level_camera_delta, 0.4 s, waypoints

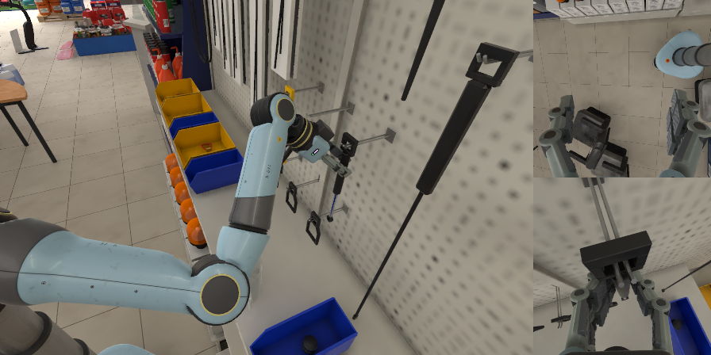R 187 403 502, 74 66 13, 17 1 -99, 20. L -865 333 616, 12 95 27, 37 21 -91, 104. Camera 854, 1 66 76, 100 -2 0

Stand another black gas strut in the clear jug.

R457492484498498499492 L499500499500500500500
